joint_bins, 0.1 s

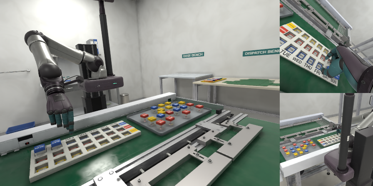R joints 83 66 61 98 -69 23 4, 516 -287 71, 0 0 -100, 100 2 0, 21, tips 15 22 124, 15 72 125, 7 43 73, -10 40 66, -22 39 59. Torso joints 752. Base. Camera 1067 -345 286, -80 56 -21, 59 81 -8

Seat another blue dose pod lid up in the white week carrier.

113 114 114 137 114 115 159 56 128 128 128 128 128 128 128 128 128 128 128 128 128 128 128 128 128 128 128
